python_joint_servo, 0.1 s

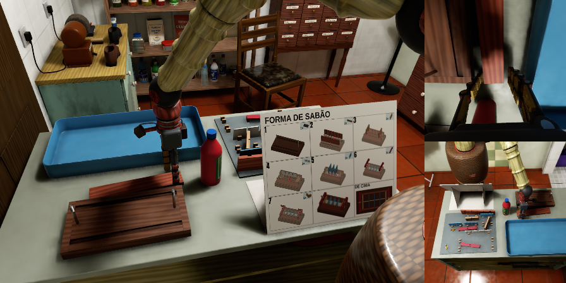R joints -26 54 16 73 0 36 125, 650 301 34, -1 0 -100, 99 -16 -1, 64. Torso joints 266. Base. Camera -14 502 678, 71 -35 -61, -44 -90 1
arm.servo_j([-0.451, 0.950, 0.285, 1.274, -0.002, 0.633, 2.180])
arm.gripper.move(0.064)
torso.move(0.266)
base.move(0.000, 0.000, 0.000)

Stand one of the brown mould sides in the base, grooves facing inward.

arm.servo_j([-0.452, 0.963, 0.289, 1.266, -0.002, 0.623, 2.181])
